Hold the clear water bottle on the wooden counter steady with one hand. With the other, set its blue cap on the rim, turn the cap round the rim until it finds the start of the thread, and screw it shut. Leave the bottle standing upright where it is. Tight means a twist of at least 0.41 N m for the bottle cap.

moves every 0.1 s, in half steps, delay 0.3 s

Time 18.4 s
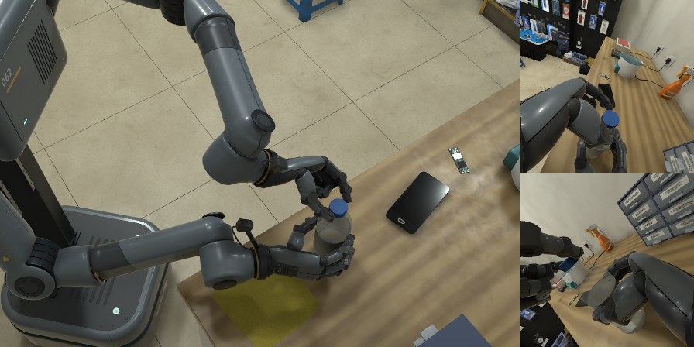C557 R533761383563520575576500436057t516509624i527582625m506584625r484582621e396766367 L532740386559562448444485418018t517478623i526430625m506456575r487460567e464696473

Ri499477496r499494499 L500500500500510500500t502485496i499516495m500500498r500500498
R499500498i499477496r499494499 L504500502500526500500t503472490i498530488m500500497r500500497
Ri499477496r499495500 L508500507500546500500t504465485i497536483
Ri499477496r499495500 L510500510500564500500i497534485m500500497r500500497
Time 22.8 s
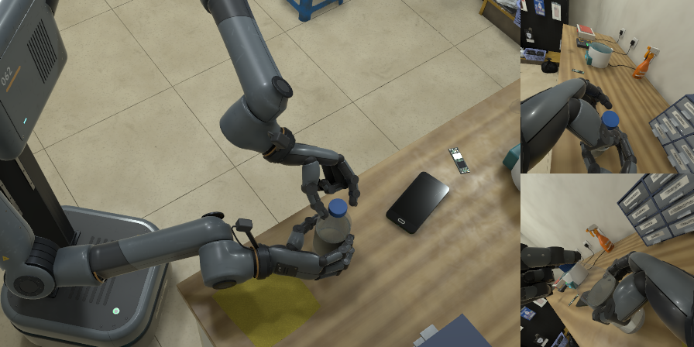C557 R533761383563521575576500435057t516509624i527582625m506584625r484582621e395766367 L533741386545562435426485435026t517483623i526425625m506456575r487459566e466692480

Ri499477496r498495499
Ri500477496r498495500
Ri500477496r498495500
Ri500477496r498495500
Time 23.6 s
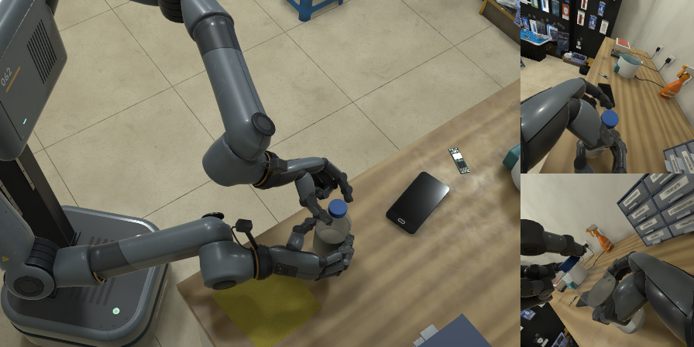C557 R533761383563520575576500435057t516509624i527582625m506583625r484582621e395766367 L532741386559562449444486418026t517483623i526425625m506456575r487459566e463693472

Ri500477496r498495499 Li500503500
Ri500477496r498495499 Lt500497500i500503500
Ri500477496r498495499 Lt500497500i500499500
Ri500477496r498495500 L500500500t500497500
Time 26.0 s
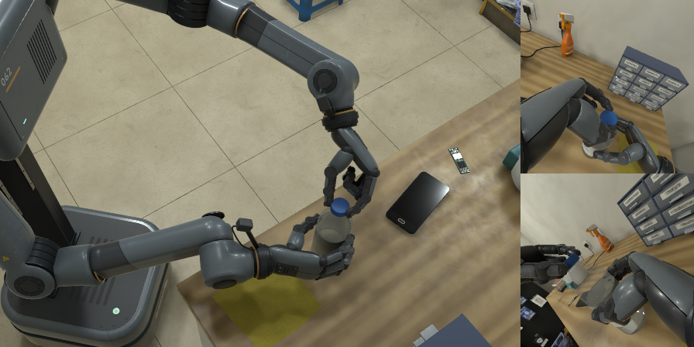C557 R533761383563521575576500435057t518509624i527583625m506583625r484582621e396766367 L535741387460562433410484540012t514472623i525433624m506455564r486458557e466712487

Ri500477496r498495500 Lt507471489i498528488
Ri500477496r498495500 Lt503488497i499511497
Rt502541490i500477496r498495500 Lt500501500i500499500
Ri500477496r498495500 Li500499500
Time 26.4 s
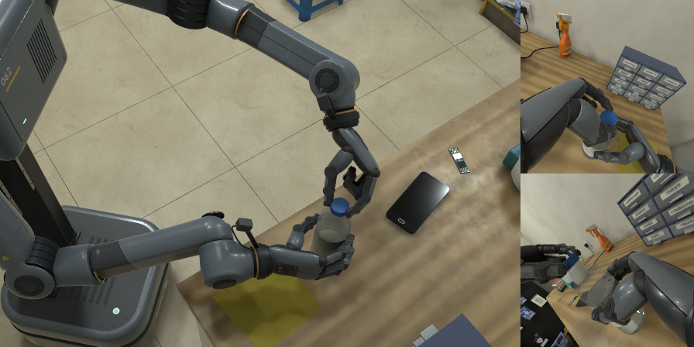C557 R533761383563521575576500435057t518509624i527583625m506583625r484582621e395766367 L535741387460562433410485540012t515472623i525433624m506455563r486457557e465713487

Ri500477496r498495500 Lt499501500i500499500
Ri500477496r498495500 Lt500501500i500499500
Ri500477496r498495500 Lt500505500i500495500m500500501r500500501
Ri500477496r498495500 Lt502508500i501493500m500501505r500501505
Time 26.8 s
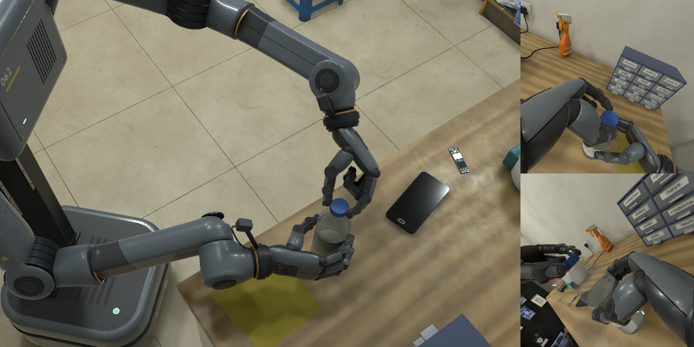C557 R533761383563521575576500435057t517509624i527582625m506583625r484582621e395766367 L535741387460562432410485540016t515475623i526430625m506455563r486457557e466713487

Ri500477496r498495500 L500500500t502508500m500502507r500503506
Ri500478496r498495499 Lt502504500i500499500m500501507r500502507
Ri500478496r498495499 L499500498500498500500t501500500m500500506r500501505
Ri500478496r498495499 L499496498505490496500m500500504r500500504
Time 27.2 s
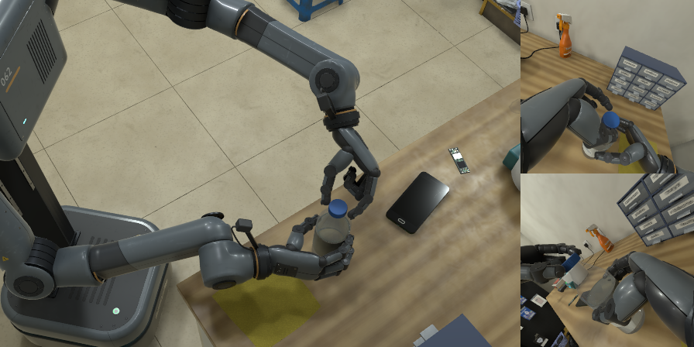C557 R533761383563521575576500435057t516509624i527582625m506583625r484582621e395766367 L535741387460562432410485540025t516481623i526425625m506455566r487458559e466713487

Ri500478496r498495500 L496492498513480491500m500500503
Ri500478496r498495500 L491486494521468485500
Ri500478496r498495500 L488484494527458483500
Ri500478496r498495500 L490482493531452485500
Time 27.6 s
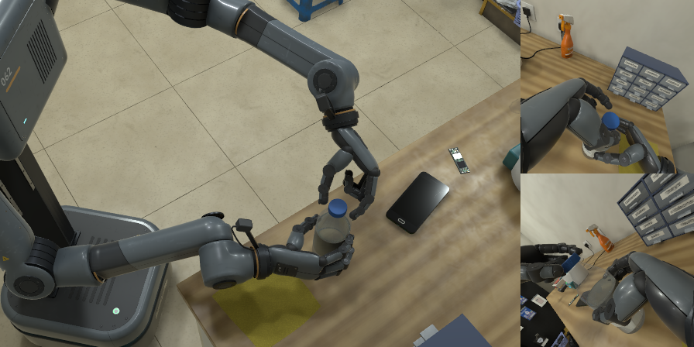C557 R533761383563520575576500436057t516509624i527582625m506583625r484582621e395766367 L535740387465564432407486535026t517483623i526425625m506456573r487460566e466710491

Ri500478496r498495500 L492482493533450488500
Ri500478496r498495500 L493480490537450490500
Ri500478496r498495500 L495480489537450493500
Ri500478496r497495500 L496480488538448497500
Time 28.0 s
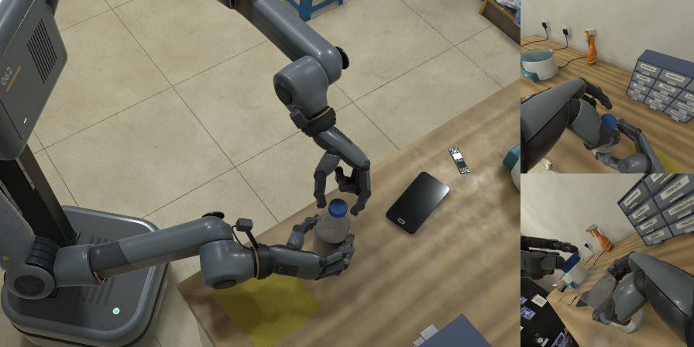C557 R533761384563521575576500436057t516510624i527582625m506583625r484583621e395766367 L534738386493580440400494503025t517483623i526425625m506456574r487460566e467689491

Rt504541490i500478496r497495499 L496484488537450500500
Ri500478496r497495499 L495486489532458504500
Ri500478496r497495499 L494492492525468504500
Ri500478497r497495500 L494496495514482502500
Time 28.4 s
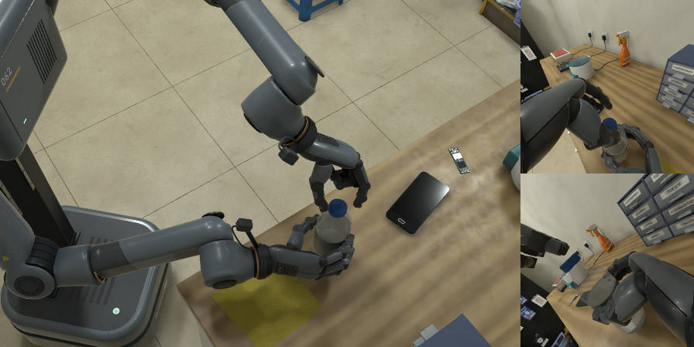C557 R533761384563521575576500436057t516509624i527582625m506583625r484583621e395766367 L534734385513591462404501471025t517483623i526425625m506456574r487460566e463681475

Ri500478497r497495500 L494502499504494502500
Ri500478497r497495500 L500502503
Ri500477496r497495500
Ri500477496r497495500
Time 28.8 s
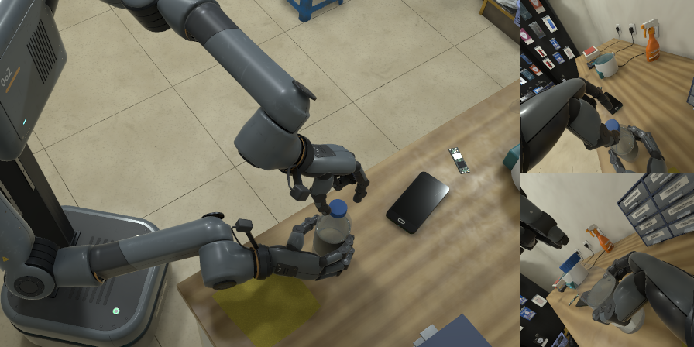C557 R533761383563520575576500435057t516509624i527582625m506583625r484582621e395766367 L534732384519597483414508450025t517483623i526425625m506456574r487460566e453683455

Ri500477496r497495500 Lt500503501i500496501m500500504
Ri500478496r497495500 L499500498t500511502i501486502m500497520
Ri500478496r497495500 Lt500522501i502479501m500478540
Ri500478496r497495500 Lt500526498i503474498m500452545
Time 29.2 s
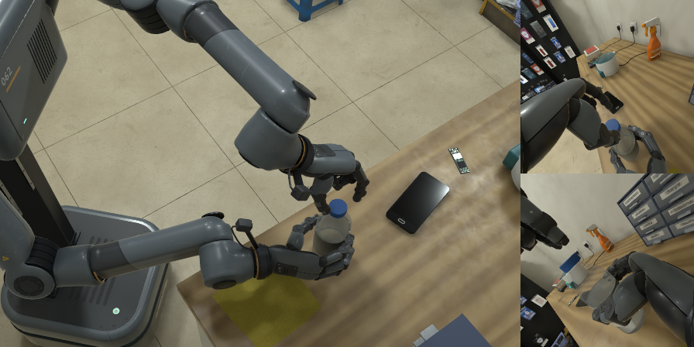C557 R533761383563521575576500436057t516510624i527582625m506583625r484583621e395766367 L534732384518597482414507450026t517483623i526425625m506456575r487460566e453683455

Ri500478497r497495500 Lt500520497m500441530
Ri500478497r497495499 Li501490497m500457511
Ri500478497r497495499 Lm500477500
Ri500477496r497495499
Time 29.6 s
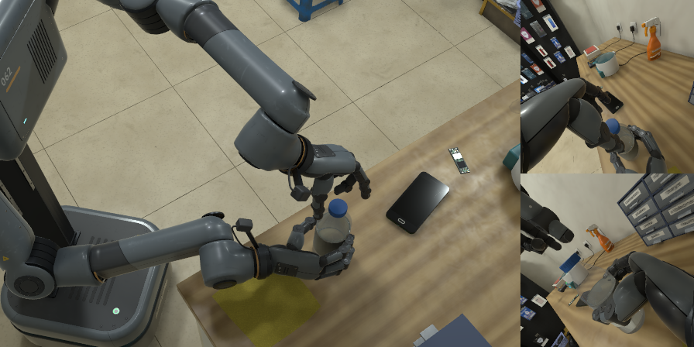C557 R533761384563521575576500436057t516509624i527582625m506583625r484583621e395766367 L534732384518597482414507450065t517502625i528404626m506438614r487460566e453683454

Ri500477496r497495500 Lt500498501i500501501m500499500
Ri500478496r497495500 L500502500t500488502i499511502m500507500
Ri500478496r497495500 L500504500t500482502i498516502m500512500
Ri500478496r497495500 L500510500t500488501m500511500
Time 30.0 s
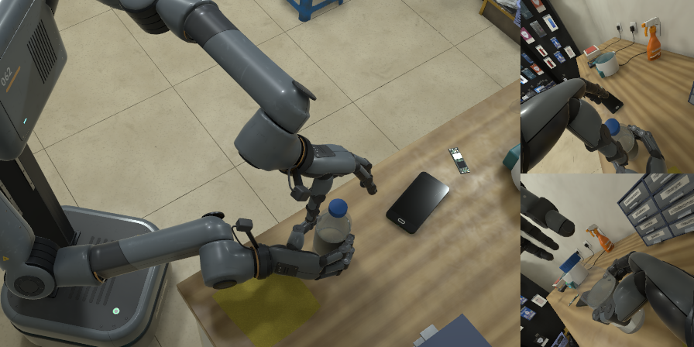C557 R533761384563521575576500436057t516509624i527582625m506583625r484582621e395766367 L534732384518597482414507450096t517513622i529394623m506393625r487460566e453683454

Ri500478497r497495500 L500514500t500493500i499510499m500511500
Ri500478497r497495500 L500518500t500497500i499509499m500512500
Ri500478497r497495500 L500520500t500500499i499510500m500512500
Ri500478496r497495500 L500520500t500499498m500512500
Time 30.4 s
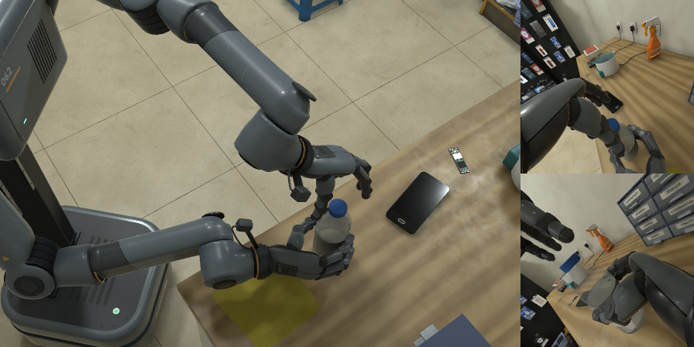C557 R533761383563521575576500436057t516509624i527582625m506583625r484583621e395766367 L534733384518597482414507450076t517499624i528409625m506404625r487460566e453684455

Ri500477496r497495500 L500518500t500493499i500505500m500505500
Ri500477496r497495500 L500514500t500491500i500505500m500505500
Ri500478497r497495499 L500510500t500490500m500504500
Ri500478497r497495499 L500506500t500497500i500503500m500504499
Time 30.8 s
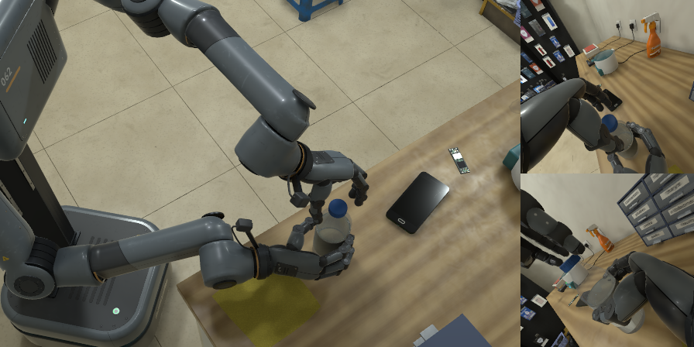C557 R533761383563521575576500436057t516510624i527582625m506584625r484583621e395766367 L534738384518597482414507450060t517496624i527420625m506419625r487460566e453686455

Ri500478496r497495499 Lt501485498i499509498m500510497r500500498
Ri500478496r497495500 Lt500498500i500500499m500501500r500500501
Rt505541490i500478496r497495500 Lt500494499i500502500m500502500r500499500
Ri500478497r497495500 Lt499502500i500498501m500497501r500500501
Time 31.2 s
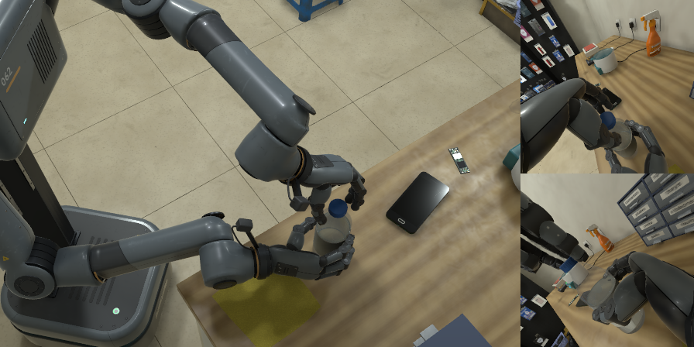C557 R533761383563521575576500436057t516510624i527582625m506584625r484582621e395766367 L534740384518597482414507450046t517486624i526424625m506424624r487460566e453687454

Ri500478497m500487497r497495500 Lt500496500i500503501
Rt504541490i500478497r497495500 L497502500i500504500
Ri500477496r497495500 Lt500496500i500505500
Ri500477496r497495500 L500502500t500496500i499505500
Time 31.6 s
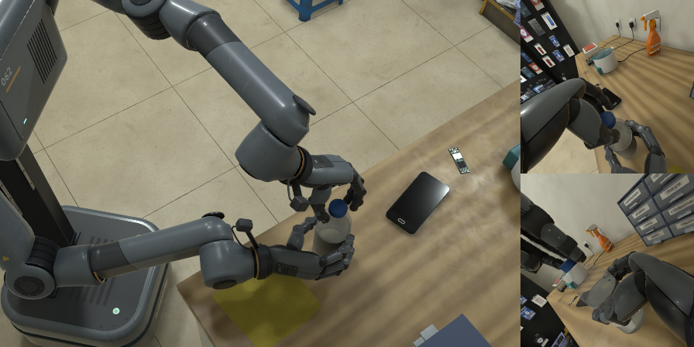C557 R533761383563521575576500436057t517509624i527582625m506583625r484582621e395766367 L534740384518597482414507450038t517480623i526427625m506426624r487460566e453687454

Ri500478497r497495500 Lt500496500i500499500
Ri500478497r497495500 Li500499500
Ri500478497r497495499 Lt500497500
Ri500478497r497495499 Lt500497500
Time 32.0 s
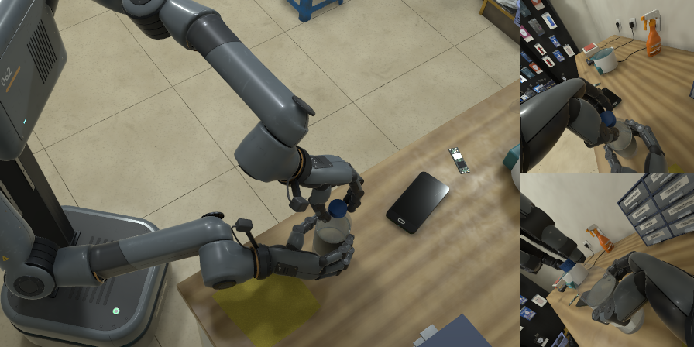C557 R533761383563520575576500436057t517509624i527582625m506583624r484582621e395766367 L534740384518597482414507450031t517476623i525432625m506425624r487460566e453687455

Ri500478497r497495499 Lt500497500
Ri500478497r497495500 Lt500497500
Ri500478497r497495500 Lt500495499i500505499m500503500
Rt503541490i500478497r497495500 Lt501486496i499509498m500507498r500500497
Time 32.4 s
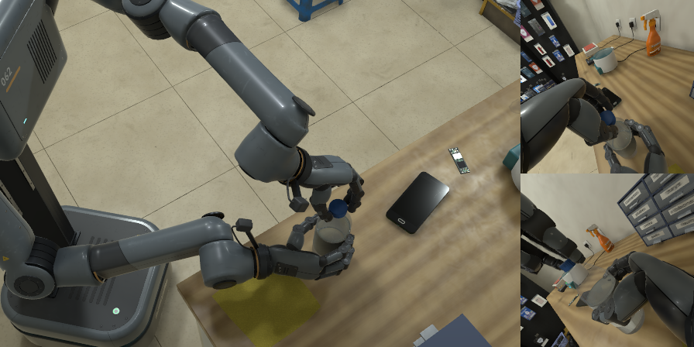C557 R533761383563520575576500436057t517509624i527582625m506583624r484582621e395766367 L534740384518597482414507450029t517473623i526430625m506425624r487460566e454687455

Ri500478497r497495500 Lt501485495i499510497m500508498
Ri500478497r497495500 Lt502484495i499510498m500507498r500500497
Ri500478497r497495500 Lt502481493i499511497m500509497r500500497
Ri500478496r497495500 Lt502477492i499513497m500510497r500500497
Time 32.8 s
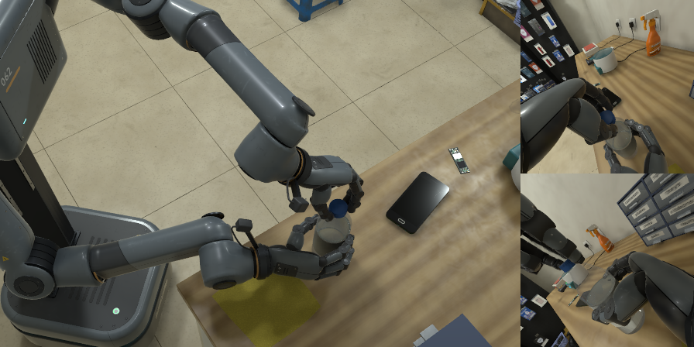C557 R533761383563521575576500435057t517509624i527582625m506583624r484582621e395766367 L534740384518597482414507450025t517470623i525431625m506427624r487460565e453687454

Ri500478496r497495500 Lr500500497
Ri500478496r497495500 Lt502477492i499514496m500512497r500500497
Ri500478497r497495500
Ri500478497r497495500 L501498504r500499497
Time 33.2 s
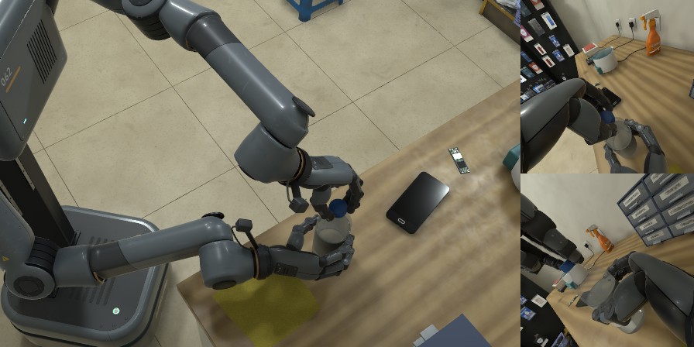C557 R533761383563521575576500435057t517509624i527582625m506583624r484582621e395766367 L534740384518597482414507450023t517469623i525432624m506427624r487460561e453687454

Ri500478497r497495500
Ri500478497r497495500 Lt503474490i499514496m500512496
Ri500478496r497495500 Lt503471488i499516495m500514495r500499499
Ri500478496r497495500 Lt504468485i499518494m500516494r500498499
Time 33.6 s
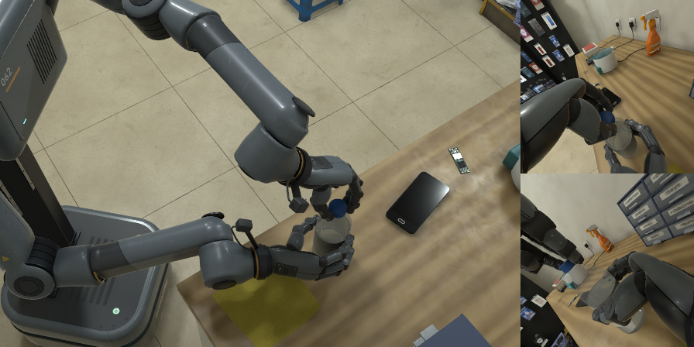C557 R533761383563521575576500435057t516509624i527582625m506583624r484583621e395766367 L534740384518597482414507450023t517470623i525433624m506428624r487459558e454687455

Ri500478496r497495500 Lt503475491i499513496m500512496r500499500
Ri501478497r497495500 Lt501493498i500504499m500504499r500501500
Ri501478497r497495500 Lt500501500i500499500m500499500
Rt505541490i501478497r497495500 Lt500502500i500498500
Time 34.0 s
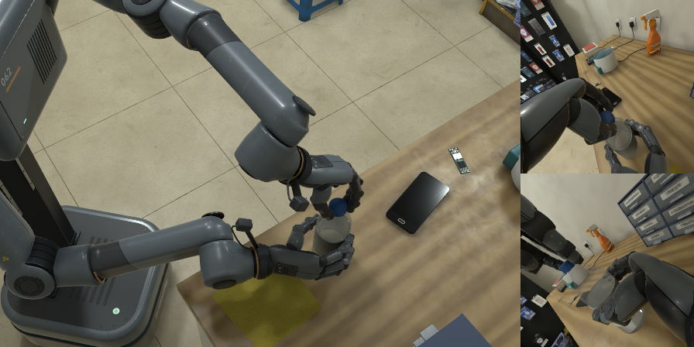C557 R533761383563521575576500435057t516509624i527582625m506583624r484583621e395766367 L534740384518597482414507450022t517469623i525433624m506428624r486458556e454687455

Ri501478497r497495500 Lt500501500i500498500m500498500
Ri501478496r496495499 Lt500502500i500498500m500497500
Ri501478496r496495499 Lt500506500i500496500m500495500r500500502
Ri501478497r496495500 Lt500508500i500495500m500497500r500501505
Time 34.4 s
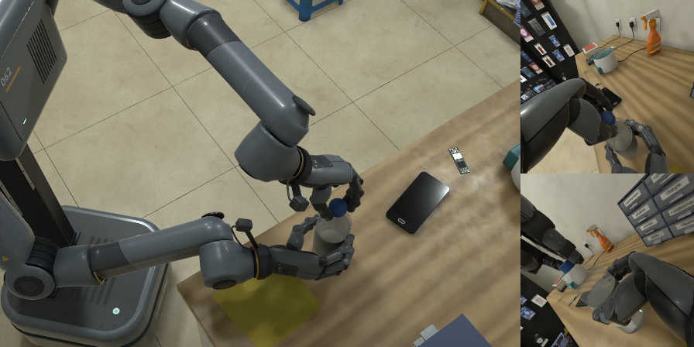C557 R533761383563521575576500435057t516510624i527582625m506584624r484583621e395766367 L534740385518597482414507450027t517472623i526431625m506427624r487459557e454686455

Rt504541490i501478497r496495500 Lt499508500i500497500m500499500r500500507
Ri501478497r496495500 Lt500504500m500502500r500501506
Ri501478497r496495500 Lt500501500m500504500r500500505
Ri501478497r496495500
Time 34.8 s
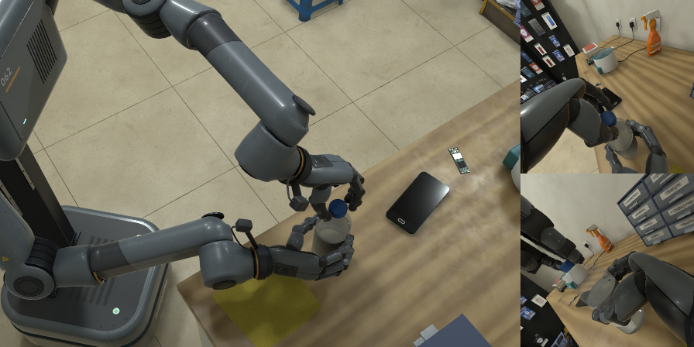C557 R533761383563521575576500436057t517509624i527582625m506583624r484582621e395766367 L534740385518597482414507450038t517478623i526426625m506422624r487460560e454686455

Ri501478497r496495500 Lr500500502
Ri501478497r496495500 L498500501
Ri501478497r496495500 L497500502
Ri501478497r496495500 L498500504
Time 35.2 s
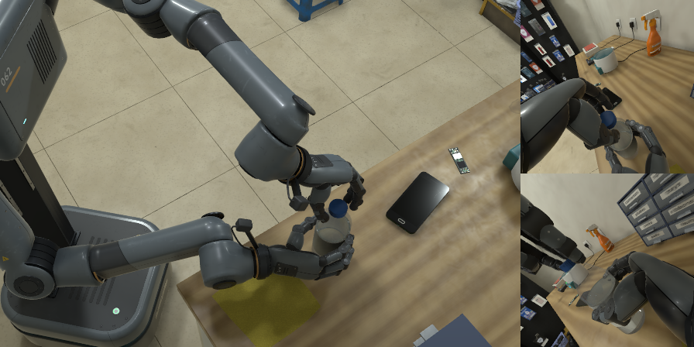C557 R533761383563521575576500436057t517509624i527582625m506583624r484582621e395766367 L534740385518597482414507450039t517481623i526426625m506426624r487460566e454686455

Rt503541490i501478497r496495500
Ri501478497r496495500
Ri501478497r496495500
Ri501478497r496495499
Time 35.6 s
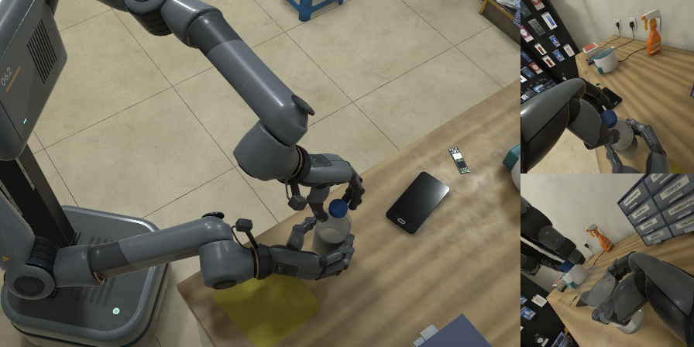C557 R533761383563521575576500436057t517509624i527582625m506583624r484582621e395766367 L533740385518597482414507450038t517481623i526426625m506426624r487460566e455686456

Ri501478497r496495499
Ri501478497r496495500 L500500497
Ri501478497r496495500
Ri501478497r496495500 L499502498
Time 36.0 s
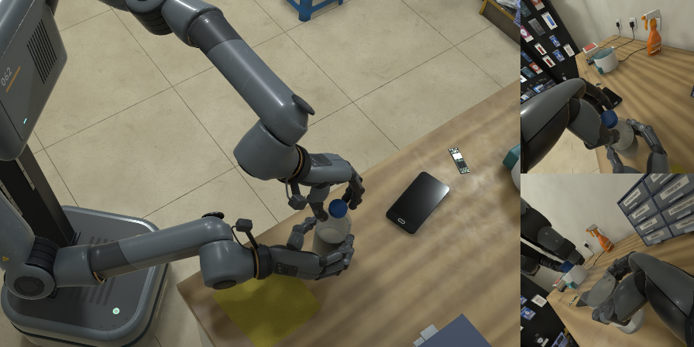C557 R533761383563521575576500436057t517509624i527582625m506583624r484582621e395766367 L533740385518597482414507450038t517481623i526426625m506426624r487460566e455686456

Ri501478497r496495500
Ri501478497r496495500
Ri501478497r496495500
Ri501478497r496495500 Lt500496500i500505500m500504500
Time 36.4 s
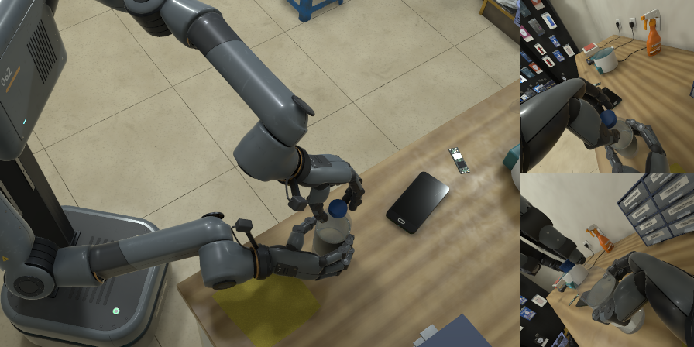C557 R533761383563520575576500435057t517509624i527582625m506583624r484582621e395766367 L533740385518597482414507450038t517481623i526426625m506426624r487460566e454686456

Ri501478497r496495500
Ri501478497r496495500 Li500505500m500504500
Ri501478497r496495499 Lt500497500i500505500m500499500
Ri501478497r496495499 Lt500497500i500499500
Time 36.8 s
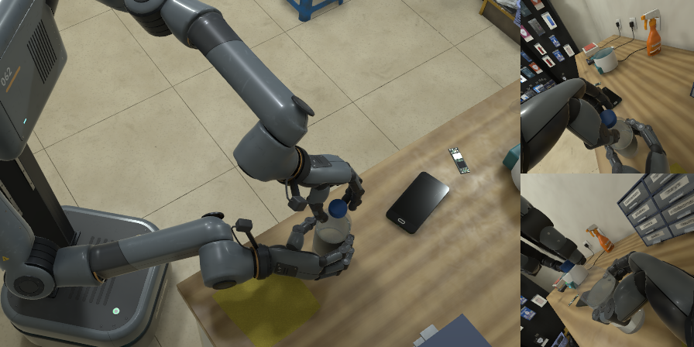C557 R533761383563521575576500435057t517509624i527582625m506583624r484582621e395766367 L533740385518597482414507450035t517479623i526428625m506428624r487460566e454686456

Ri501478497r496495499 Lt500497500i500499500
Ri501478497r496495500 Lt500497500
Ri501478497r496495500 Lt500497500
Ri501478497r496495500 Lt500497500
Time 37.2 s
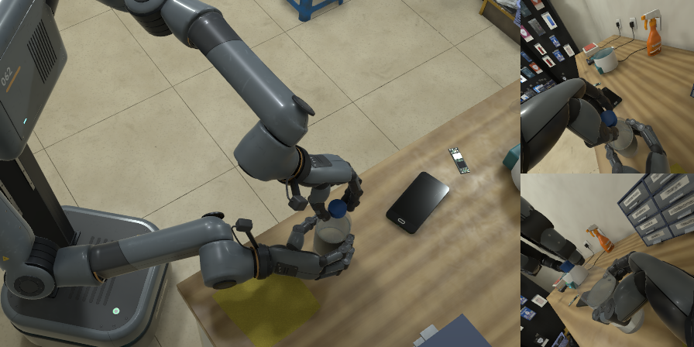C557 R533761383563520575576500436057t517510624i527582625m506584624r484582621e395766367 L533740385518597482414507450030t517475623i526430625m506428624r487460566e454686456

Ri501478497r496495500 Lt500501500
Ri501478497r496495500 Lt501487497i499509498m500507498r500500499
Ri501478497r496495500 Lt502477492i499514496m500512496r500500497
Ri501478497r496495500 Lt502479493i499512497
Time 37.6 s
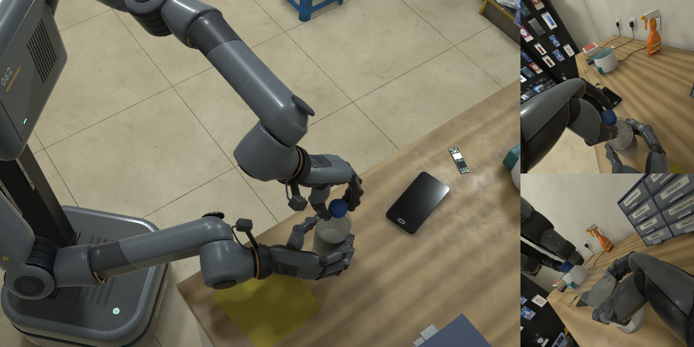C557 R533761383563520575576500436057t517510624i527583625m506583624r484582621e395766367 L533740385518597482414507450029t517473623i526429625m506427624r487460566e454686456

Ri501478497r496495500 L500498500t502476491i499513496m500512496r500500497
Ri501478497r496495500 Li499514496r500500497
Ri501478497r496495500 Lt503476491
Ri501478497r496495500 Lt503475491m500513496r500500497
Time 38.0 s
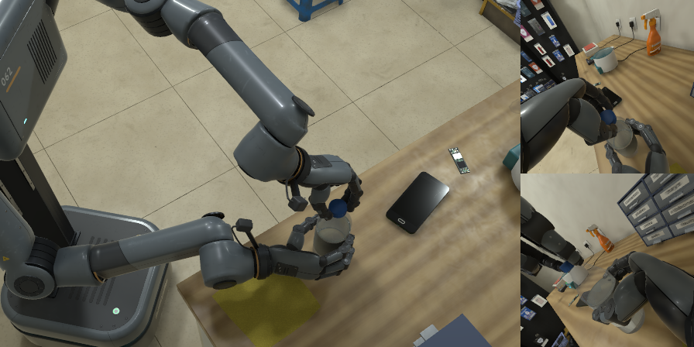C557 R533761383563520575576500435057t516510624i527582625m506584624r484583621e395766367 L533740385518597482414507450025t517471623i526431624m506429624r487460564e454686456

Ri501478497r496495500 Li499515496r500500497
Ri501478497r496495500 Lt503474490
Ri501478497r496495500 Lt503473490r500499498
Ri501478497r496495499 Lt503472489i499515496m500514495r500499498
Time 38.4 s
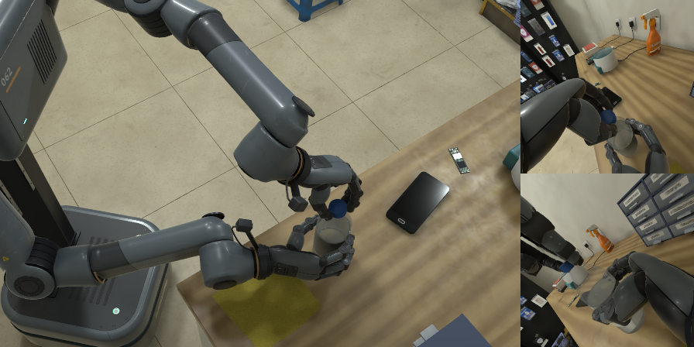C557 R533761383563520575576500435057t516510624i527582625m506584624r484583621e395766367 L533740385518597482414507450024t517471623i526431624m506429624r487460560e454686456

Ri501478497r496495499 Li499516496
Ri501478497r496495500 L501498502502516499500t504468486i499518494m500516494r500499499
Ri501478497r496495500 L501498502502540499500t504467485
Rt504541490i501478497r496495500 L501498504500554500500r500498499
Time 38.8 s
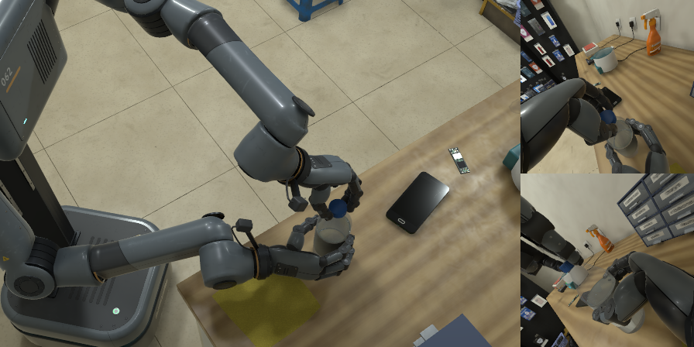C557 R533761383563521575576500435057t516510624i527582625m506584624r484583621e395766367 L533740385518597482414507450024t517470623i526431624m506429624r487459558e454686456

Ri501478497r496495500 L502498506498558501500t504468486m500517494
Ri501478497r496495500 L501498504500560500500
Ri501478497r496495500 L501498502499562498500
Ri501478497r496495500 L502496499499546498500
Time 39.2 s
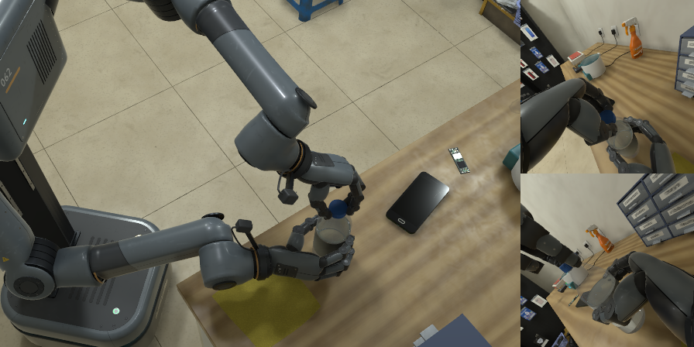C557 R533761383563520575576500435057t516510624i527583625m506584624r484583621e395766367 L533740385513597479404507472023t517470623i525432624m506429624r487458557e460683465

Ri501478497r496495500 L500496500497522500500
Ri501478497r496495500 Lt499467485i499519494m500513495
Ri501478497r496495500 L498496497500502500500
Ri501478497m500487498r496495500
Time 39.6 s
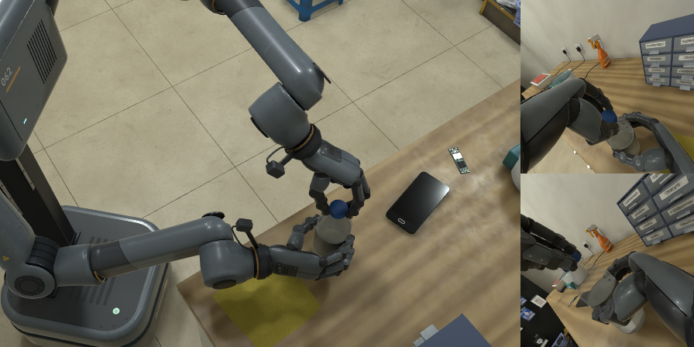C557 R533761383564521574576500435057t517510624i527583625m506584624r484582621e395766368 L534741385504597476401507512023t521471623i526431624m506432623r486457556e465685479

Ri501478497r496495500 Lt497467485
Ri501478497r496495500
Ri501478497r496495499
Ri501478497r496495499
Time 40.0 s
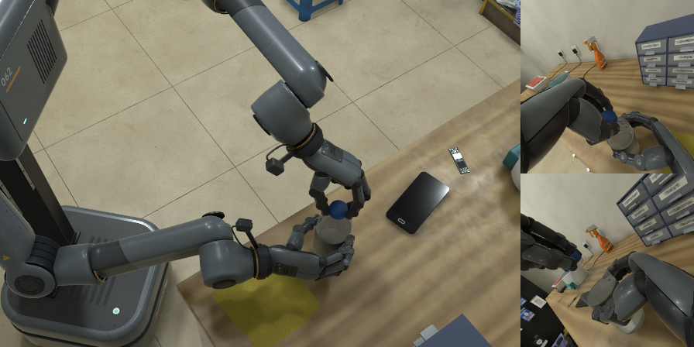C557 R533761383564520574576500435057t517510624i527583625m506583624r484582621e395766368 L533740385504597476401507513023t521471623i526431624m506432623r486457556e465685478

Ri501478497r496495500 L497496500
Ri501478497r496496500
Ri501478497r496496500 L498496501
Ri501478497r496495500
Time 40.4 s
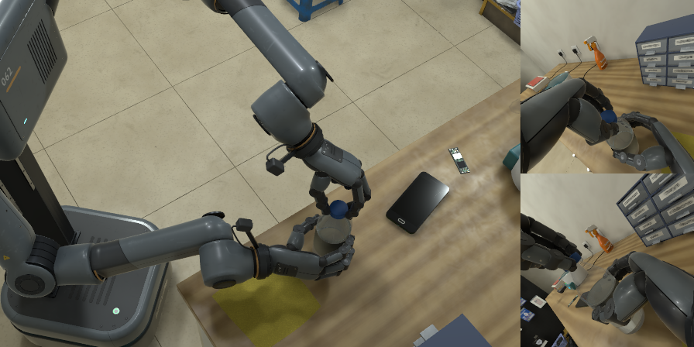C557 R533761383564520574576500435057t517510624i527583625m506583624r484582621e395766368 L533740385503597476401507513023t520471623i526431624m506431623r486457556e465685478

Ri501478497r496495500 Lt497467485
Rt502541490i501478497r496495500 L498496501500508500500
Ri501478497r496495500 L498496501500528500500
Ri501478497r496495500 L501498502500542500500
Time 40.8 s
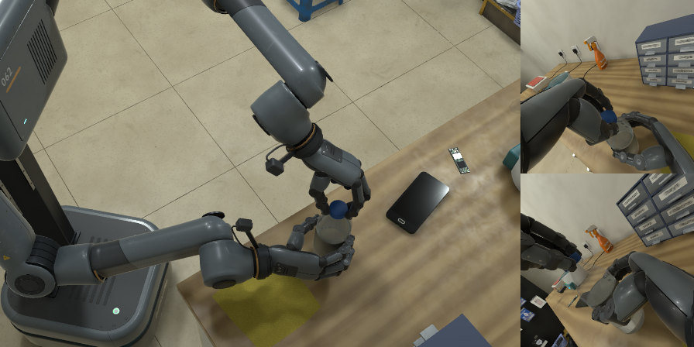C557 R533761383564520574576500435057t517510624i527583625m506583624r484582621e395766368 L533740385504597476401507513023t520471623i526431624m506431623r486457556e465685479

Ri501478497r496495500 L502498503497530500500
Ri501478497r496495499
Ri501478497r496495499
Ri501478497r496495500
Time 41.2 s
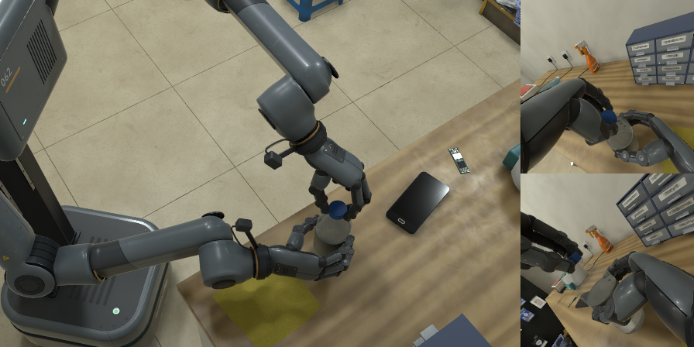C557 R533761383564520574576500434057t517510624i527583625m506583624r484582621e395766369 L533741385499597476405506530023t519470623i526431624m506431623r486457556e466689482

Ri501478497r496496500
Ri501478497r496496500 Lt498469487i499518495
Ri501478497r496495500 Lt497484495i500509498m500507498
Ri501478497r496495500 Lt499500500i500500499m500500501
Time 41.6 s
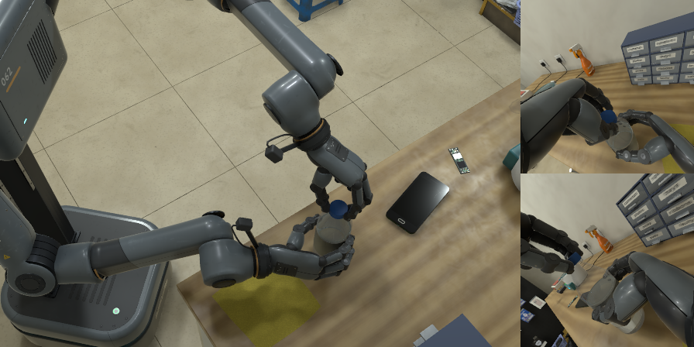C557 R533761383564520574575500434057t517510624i527583625m506583624r484582621e395766369 L533741385499597475405507531023t519470623i526431624m506431623r486457556e466689482

Ri501478497r496495500 Lt499501500i500499500m500499500
Ri501478497r496495500 Lt499501500i500499500m500498500
Ri501478497r496495500 Lt499501499i500499500m500497499
Ri501478497r496495499 Lt500502500i500497500m500497500
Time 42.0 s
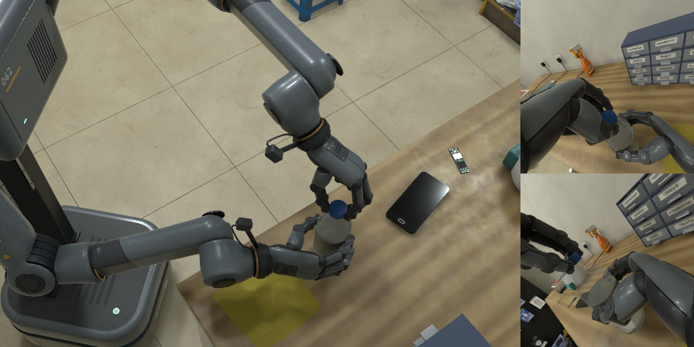C557 R533761383564520574575500434057t517510624i527583625m506583624r484582621e395766369 L533740385499597475405507531025t520472623i526430625m506431624r486457556e466689482

Ri501478497r496495499 Lt499512500i501491500m500490500r500502504
Ri501478497r496495499 Lt498511500i501493500m500491501r500501505
Ri501478497r496495500 Li500496500m500495501r500501505
Ri501478497r496495500 Lm500501500r500501506
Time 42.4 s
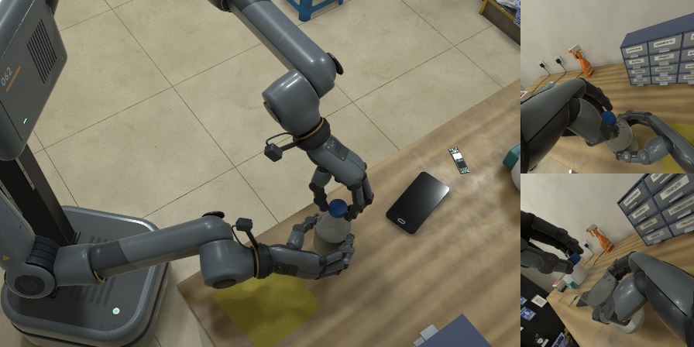C557 R533761384563520575576500435057t517510624i527583625m506584625r484582621e395766368 L533740385498597474406507533031t519475623i526427624m506427624r486457556e466689483

Ri501478497r495495500 Lm500503500
Ri501478497r495495500 Lm500502500r500501504
Ri501478497r495495500
Ri501478497r495495500 Lr500500502
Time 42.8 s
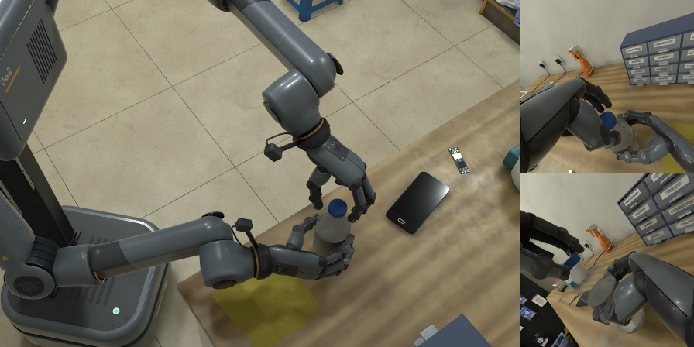C557 R533761384563520575576500436057t516510624i527583625m506584625r484583621e395766367 L533740385498597475406507533047t518485623i526422625m506420625r487458562e466689483

Ri501478497r495495500
Ri501478497r495495500
Ri501478496r495495500
Rt503540490i501478496r495495500 L500502500
